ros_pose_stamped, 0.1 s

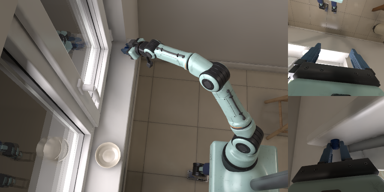R 543 -575 1003, 61 -35 -71, 50 87 0, 27. L 312 173 1269, 0 0 -100, 0 100 0, 94. Camera 380 107 2220, 4 -34 -94, -99 -11 0
right_pose: {position: {x: 0.5425, y: -0.5750, z: 1.0031}, orientation: {x: 0.239, y: 0.893, z: -0.099, w: 0.369}}
right_gripper: {position: 0.0272}
left_pose: {position: {x: 0.3117, y: 0.1734, z: 1.2689}, orientation: {x: 0.001, y: 1.000, z: 0.000, w: 0.001}}
left_gripper: {position: 0.0940}

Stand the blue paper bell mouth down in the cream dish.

right_pose: {position: {x: 0.5425, y: -0.5649, z: 1.0151}, orientation: {x: 0.239, y: 0.893, z: -0.099, w: 0.369}}
right_gripper: {position: 0.0258}
left_pose: {position: {x: 0.3118, y: 0.1732, z: 1.2691}, orientation: {x: 0.000, y: 1.000, z: 0.000, w: 0.001}}
